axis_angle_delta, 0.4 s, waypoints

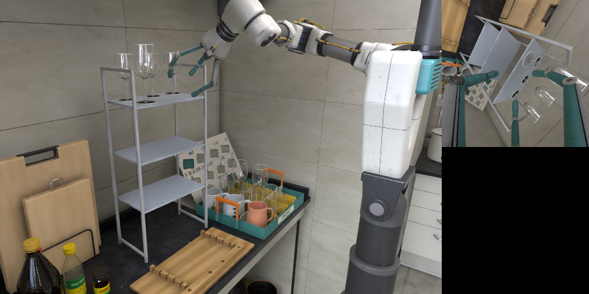R 593 96 633, 75 0 -66, 66 0 75, 89, tips 0 -51 199, 44 25 200, -44 25 199. Base. Camera -143 823 746, 60 -74 -31, -77 -63 1

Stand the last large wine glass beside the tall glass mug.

position: 0.5 6.5 5.9; rotation: 0.06 -0.29 0.95 5.9; gripper: 8.9; thumb: 0.0 0.0 0.0; index: 0.0 0.0 0.0; middle: -0.1 0.1 0.0
base: 0.0 0.0 0.0
